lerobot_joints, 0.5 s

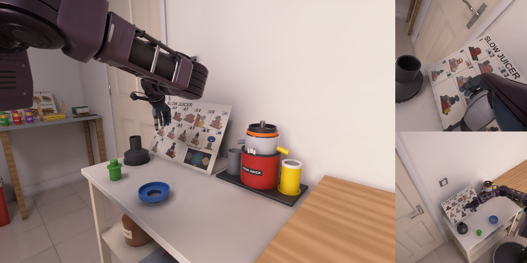R joints 66 33 -76 87 42 -65 51, 602 -94 183, 0 -1 -100, 99 12 0, 68, tips 12 -1 105, 18 80 106, 3 80 105, -10 80 103, -23 78 91. Torso joints 714. Base. Camera -184 -457 367, 94 24 -24, 24 -97 -2
{"j1.pos": 66.3, "j2.pos": 32.7, "j3.pos": -75.5, "j4.pos": 87.2, "j5.pos": 42.1, "j6.pos": -65.3, "j7.pos": 51.1, "grip.pos": 85, "thumb_x.pos": 12.2, "thumb_y.pos": -1.0, "thumb_z.pos": 104.8, "index_x.pos": 17.8, "index_y.pos": 79.8, "index_z.pos": 105.6, "middle_x.pos": 3.3, "middle_y.pos": 79.6, "middle_z.pos": 105.1, "ring_x.pos": -10.4, "ring_y.pos": 80.1, "ring_z.pos": 102.6, "little_x.pos": -22.5, "little_y.pos": 77.8, "little_z.pos": 90.6, "t1.pos": 714.3, "forward.pos": 0.0, "left.pos": 0.0, "turn_left.pos": 0.0}

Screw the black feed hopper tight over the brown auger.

{"j1.pos": 66.5, "j2.pos": 14.0, "j3.pos": -77.6, "j4.pos": 69.9, "j5.pos": 39.5, "j6.pos": -60.9, "j7.pos": 48.0, "grip.pos": 84, "thumb_x.pos": 12.3, "thumb_y.pos": -0.7, "thumb_z.pos": 104.8, "index_x.pos": 17.8, "index_y.pos": 79.2, "index_z.pos": 105.6, "middle_x.pos": 3.3, "middle_y.pos": 79.4, "middle_z.pos": 105.1, "ring_x.pos": -10.4, "ring_y.pos": 79.6, "ring_z.pos": 102.5, "little_x.pos": -23.1, "little_y.pos": 80.0, "little_z.pos": 89.6, "t1.pos": 713.9, "forward.pos": 0.0, "left.pos": 0.1, "turn_left.pos": 0.0}
